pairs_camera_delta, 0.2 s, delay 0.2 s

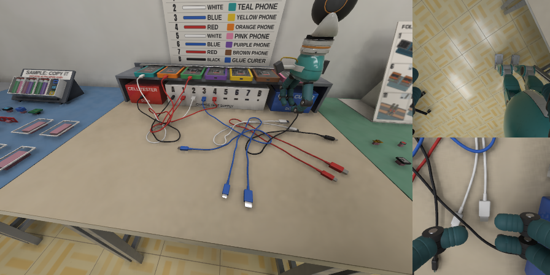R 259 -90 427, 0 78 63, 2 -63 78, 25, tips 0 -21 130, 12 20 131, -12 20 130. L -401 -83 -270, 0 78 63, 70 -45 56, 126, tips 0 75 145, 12 -74 147, -12 -74 147. Base. Head -46 39. Camera 255, 0 -78 -63

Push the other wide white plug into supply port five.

R: position x=-1 y=+4 z=+4 rotation rx=+0.1 ry=+0.0 rz=+0.0 grip=-1 thumb thumb_x=+0 thumb_y=+1 thumb_z=+0 index index_x=+0 index_y=+0 index_z=+0 middle middle_x=+0 middle_y=+0 middle_z=+0 | L: position x=+0 y=+0 z=+0 | base forward=+0 left=+0 turn_left=+0.0 | head pan=+0.1 tilt=+0.0
